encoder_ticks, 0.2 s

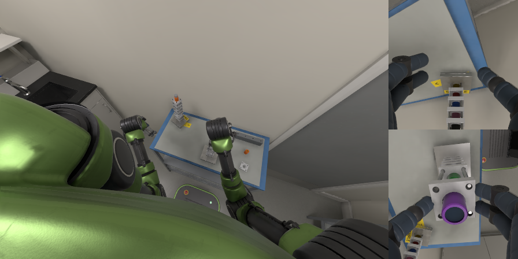R joints -43 7 127 -27 -101 -149, 413 23 279, 0 0 -100, -100 1 0, 46, tips 0 -31 145, 12 32 147, -12 32 147. L joints 42 -13 128 1 -71 -155, 384 432 183, 26 -16 -95, 50 86 0, 58, tips 0 38 145, 12 -37 146, -12 -37 147. Torso joints 772. Base. Camera 94 24 910, 46 17 -87, 34 -94 0
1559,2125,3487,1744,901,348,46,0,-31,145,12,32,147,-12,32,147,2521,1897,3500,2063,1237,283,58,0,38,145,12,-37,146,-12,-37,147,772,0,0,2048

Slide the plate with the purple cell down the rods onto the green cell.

1559,2102,3468,1747,939,367,31,0,-23,144,12,24,145,-12,24,145,2521,1897,3500,2063,1237,283,58,0,38,145,12,-37,146,-12,-37,146,772,0,0,2048
